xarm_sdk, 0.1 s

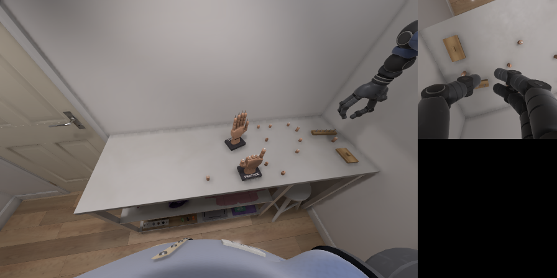R 758 -734 1133, -1 2 -100, 22 98 2, 22, tips 0 -23 177, 15 21 178, -15 22 178. Base. Camera 135 -7 1607, 67 3 -75, 4 -100 -1
arm.set_servo_cartesian([758.4, -733.8, 1132.5, 179.1, -1.0, 167.4])
arm.set_gripper_position(123)
arm.move_thumb(0.0, -23.0, 176.8)
arm.move_index(15.2, 21.4, 178.5)
arm.move_middle(-15.2, 21.8, 178.2)
base.move(0.0, 0.0, 0.0)

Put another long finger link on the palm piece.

arm.set_servo_cartesian([780.3, -784.3, 1090.6, 179.8, -0.3, 153.7])
arm.set_gripper_position(125)
arm.move_thumb(0.0, -23.4, 176.7)
arm.move_index(15.2, 20.6, 178.4)
arm.move_middle(-15.2, 21.9, 178.1)
